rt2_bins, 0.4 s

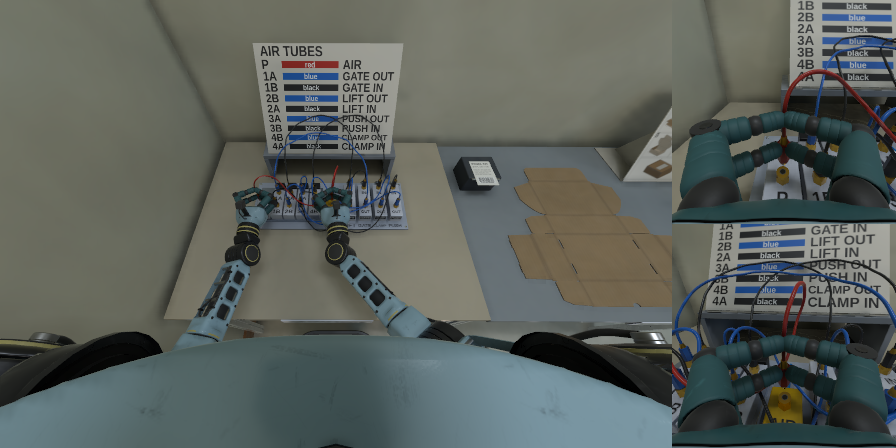R 562 15 124, 99 13 1, 13 -99 0, 0, tips 19 -6 108, 19 6 108, -19 9 110, -19 -9 110. L 562 247 122, 100 0 0, 0 -100 0, 0, tips 19 5 108, 19 -6 108, -19 -9 110, -19 9 109. Base. Head 0 60. Camera 119 1 682, 50 0 -87, 0 -100 0

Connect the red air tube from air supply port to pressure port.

0 128 128 116 128 128 128 255 128 128 128 128 128 128 128 128 128 128 128 128 127 129 118 128 128 128 255 128 128 128 128 128 128 128 128 128 128 128 128 128 128 128 128 128
